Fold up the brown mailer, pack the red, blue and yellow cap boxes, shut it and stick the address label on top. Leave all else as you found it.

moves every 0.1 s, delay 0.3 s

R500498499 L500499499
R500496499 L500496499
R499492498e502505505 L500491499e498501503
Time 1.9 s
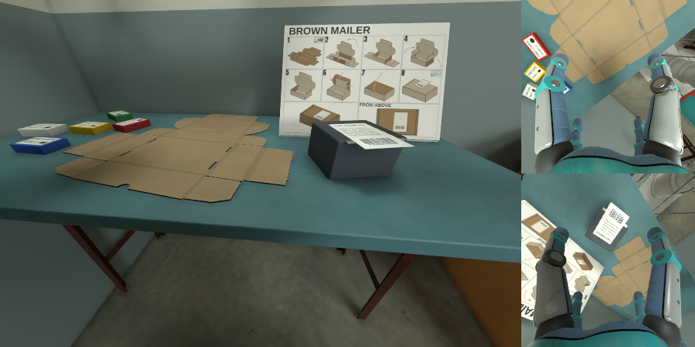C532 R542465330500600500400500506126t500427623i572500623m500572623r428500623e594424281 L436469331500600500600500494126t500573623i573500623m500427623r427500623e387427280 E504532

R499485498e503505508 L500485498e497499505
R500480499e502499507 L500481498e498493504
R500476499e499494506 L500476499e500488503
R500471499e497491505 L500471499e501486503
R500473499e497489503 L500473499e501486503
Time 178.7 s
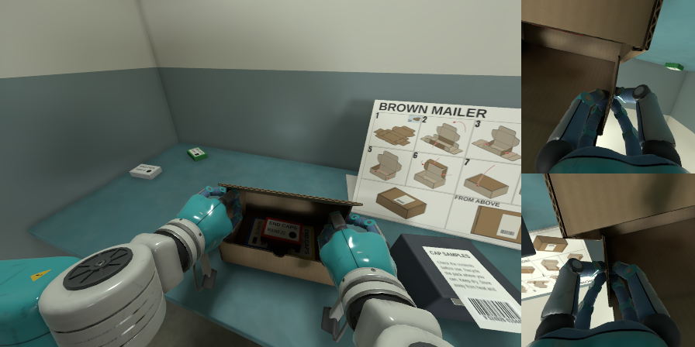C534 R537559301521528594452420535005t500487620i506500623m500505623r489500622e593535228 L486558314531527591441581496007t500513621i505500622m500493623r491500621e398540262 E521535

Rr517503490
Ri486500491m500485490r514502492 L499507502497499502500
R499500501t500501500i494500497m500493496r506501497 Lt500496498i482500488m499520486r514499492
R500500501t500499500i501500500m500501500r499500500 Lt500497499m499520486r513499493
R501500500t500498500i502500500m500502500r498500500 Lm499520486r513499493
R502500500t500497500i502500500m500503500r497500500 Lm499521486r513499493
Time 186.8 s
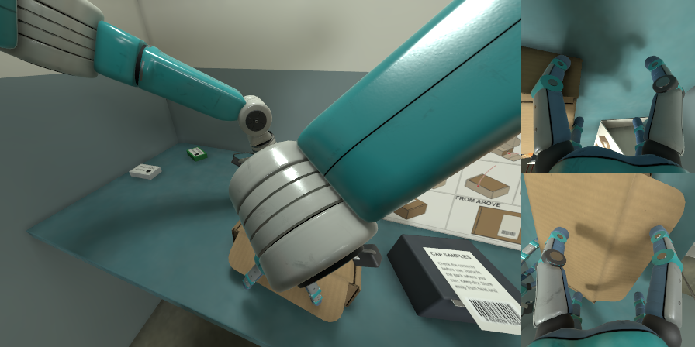C534 R511565293508592539419529450126t500427623i572500623m500573623r427500623e562469276 L512575349531594510444510582125t500569623i570500623m500431623r431500623e437490321 E521535

Ri504500498 Li498500500
R499498499i504500498
hold
hold
Re504505500
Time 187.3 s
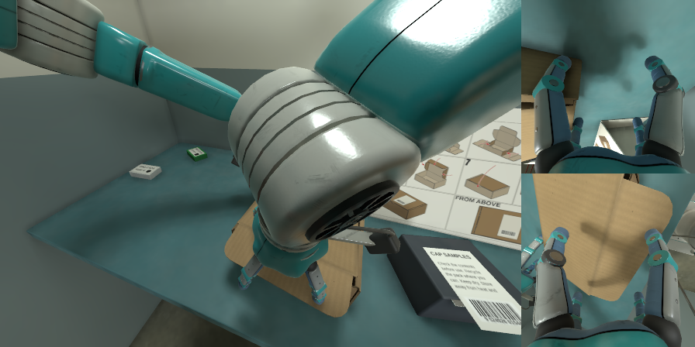C534 R511559290507594534418524448126t500428623i571500624m500573623r427500623e564464276 L512575349531594510444510582125t500569623i569500623m500430623r431500623e436490321 E521535

Re509513500
Re512518499 Li500500501
R498496498e510516499 L501497503
R494493495500501500500e503511499 L504496511m500500501
R493493492501506500500 L509496516500502500500i500500499m500501501
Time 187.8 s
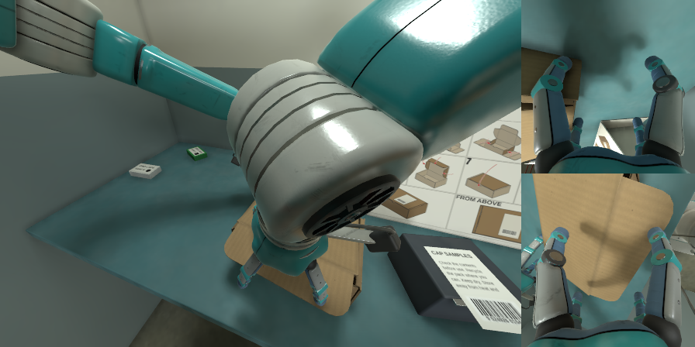C534 R511558290507594533418524448126t500428623i573500623m500573623r427500623e567469276 L512575349531594510444510582126t500569623i569500623m500430623r431500623e436491321 E521535

R495495494503512499500 L517493516501505500500i500500499
R498500495504515498500 L526495505500511500500m500501500
R499501496504516499500 L534497490500516500500i501500500
R499504497504513499500 L534500480501517500500
R498509497504508498500 L524501478501514500500
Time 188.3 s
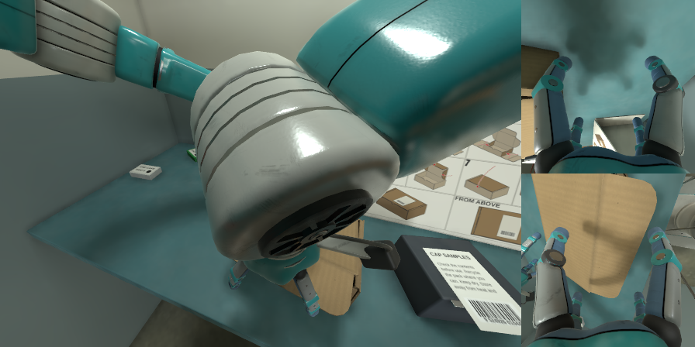C534 R509557288513593535412527462126t500428623i573500623m500573623r427500623e564473275 L520574355532595507451510587125t500569623i568500623m500431624r431500623e446493319 E521535

R499509498504504498500 L511501482500509499500
R499505498 L501502486
L497501491
R500499499
hold
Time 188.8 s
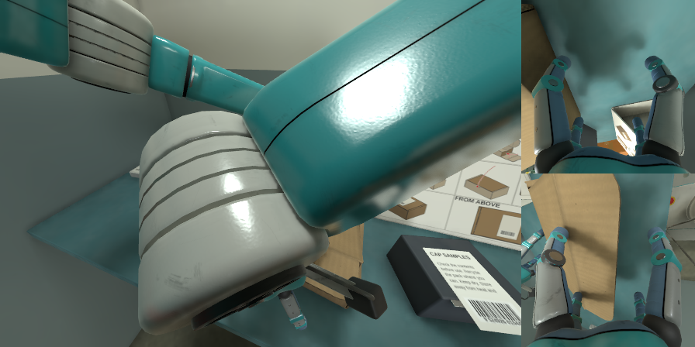C534 R508561287521590539408531477126t500427623i573500623m500573623r427500623e560478275 L531575345533594500471510595125t500569623i569500623m500431623r431500623e454495316 E521535

L499499500
hold
R501497502498500501500
R504494507494500503500 L499498498
R507492512492500504500
R508491516492500505500 L498499498500499501500
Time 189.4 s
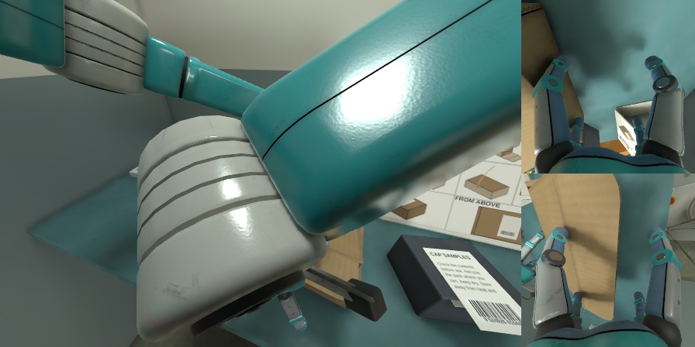C534 R509560288520591537408530476126t500427623i573500623m500573623r427500623e560477275 L530575345533594500471510595125t500569623i569500623m500431623r431500623e453495317 E521535

R508493516494499504500 Le500496502
R508497515498499501500 L498498498
R508499515501500499500
R509500516m500498501
R510501518503501498500
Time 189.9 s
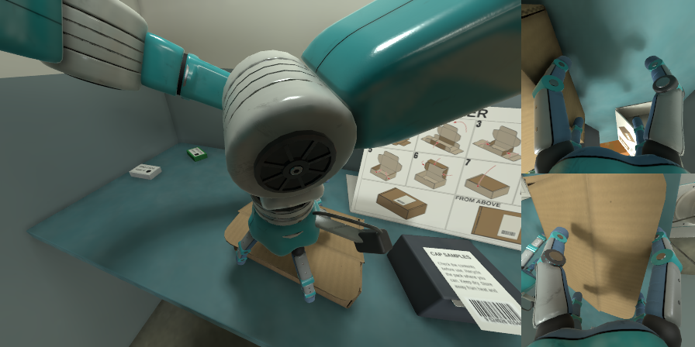C534 R512557295514595527406521472126t500427623i575500622m500575622r427500623e569475275 L529574345533594501470510595123t500569623i568500624m500433624r431500623e452493317 E521535

R510501518i496500502m500496502 Li503500499m500496499
R510501518m500495502 Lm500496498
R510502517i495500503m500494503 L499500496500500500500i504500498m500495498
R509502516m500494502
R507501513502500499500t500502501i496500502r501500501 Lm500494498
